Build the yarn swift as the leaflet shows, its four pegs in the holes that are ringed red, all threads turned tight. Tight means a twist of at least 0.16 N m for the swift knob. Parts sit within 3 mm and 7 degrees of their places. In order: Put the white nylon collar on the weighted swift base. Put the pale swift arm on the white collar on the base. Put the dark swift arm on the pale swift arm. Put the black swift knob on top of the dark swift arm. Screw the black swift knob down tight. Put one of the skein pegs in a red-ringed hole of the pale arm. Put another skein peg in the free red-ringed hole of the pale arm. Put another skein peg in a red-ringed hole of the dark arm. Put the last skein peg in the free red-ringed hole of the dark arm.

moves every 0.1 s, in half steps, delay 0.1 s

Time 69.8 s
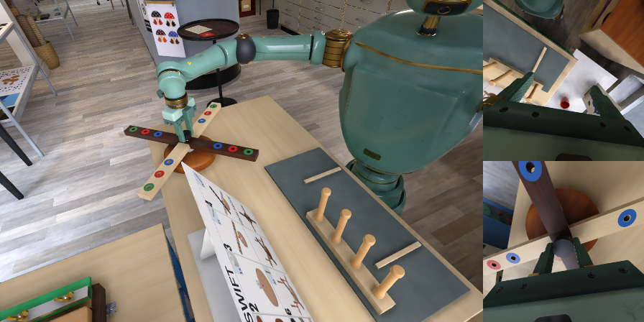C543 R442639425500600499564501577037e495586474 L612595310501600500569500427110e681560311

R496502499501612501500
R497502500501614501500
R497502500500614500500
R500504500500612500500
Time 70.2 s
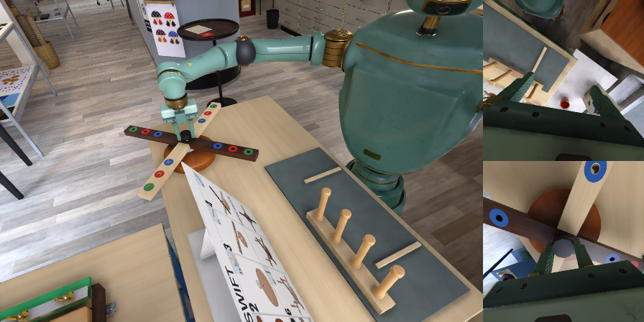C543 R441639425499600500600501506037e494587473 L612595310501600500569500427110e681560311

R500504500500612500500
R500504500501612499500
R501504501501612499500
R503504500500584500500
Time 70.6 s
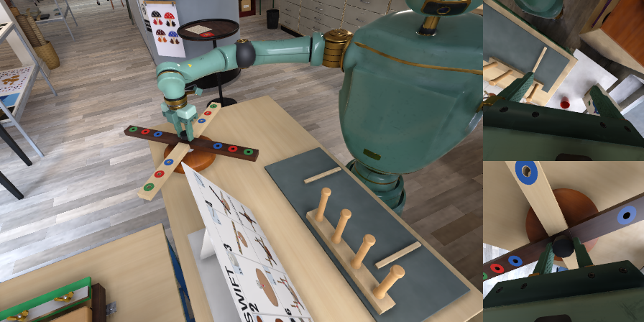C543 R441639425499600500573501431037e494589473 L612595310501600500569500427110e681560311

R503504500500540500500
hold
hold
R500498500
